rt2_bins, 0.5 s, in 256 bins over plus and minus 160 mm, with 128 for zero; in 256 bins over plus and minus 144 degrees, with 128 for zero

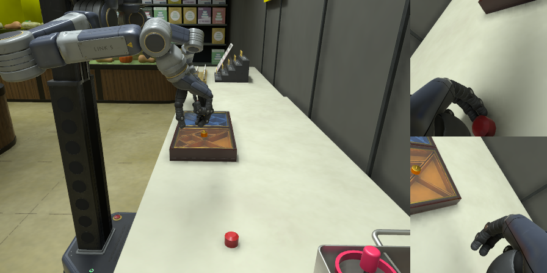R 373 -395 199, -7 -5 -100, 82 57 -9, 36, tips 15 21 124, 24 72 125, 6 72 125, -10 40 66, -22 39 60. L 352 524 19, 1 0 -100, -79 62 0, 27, tips 15 -25 124, 24 -67 125, 7 -67 125, -10 -40 66, -21 -39 60. Base. Camera 426 -1132 445, -2 93 -36, 100 3 1

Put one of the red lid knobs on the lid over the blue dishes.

0 128 128 128 128 128 128 159 128 128 128 128 128 128 128 128 128 128 128 128 128 128 128 128 128 128 128 128 128 231 129 119 125 127 132 127 127 131 126 128 128 126 128 128 126 128 128 128
